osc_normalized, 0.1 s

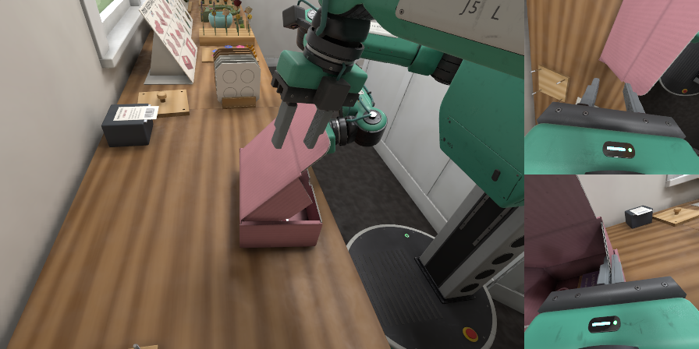R 587 -107 918, 97 -15 -20, -16 -99 -5, 2. L 622 99 1063, 20 -3 -98, -96 -18 -20, 46. Base. Camera 740 443 1310, -15 -73 -67, -99 16 5

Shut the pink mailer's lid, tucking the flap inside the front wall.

[0.001, -0.002, -0.001, 0.000, 0.000, 0.000, 0.99, -0.004, -0.148, -0.021, 0.024, 0.090, -0.108, 0.16, 0.000, 0.000, 0.000]
